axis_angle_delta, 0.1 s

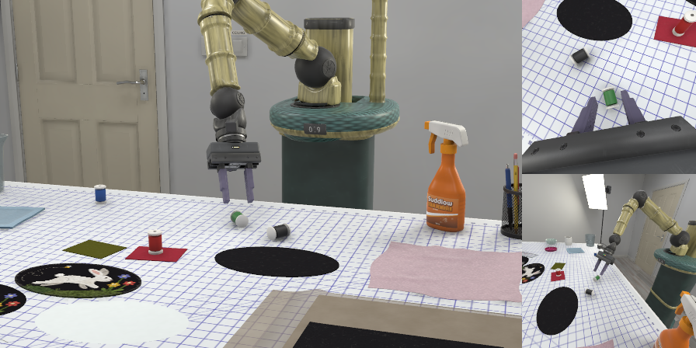R 623 -22 60, 48 28 -83, 58 -81 6, 43. Camera 2084 533 470, -92 -32 -22, -32 95 -1

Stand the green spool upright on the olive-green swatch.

position: 0.1 0.1 -0.8; rotation: -0.48 0.87 0.14 3.7
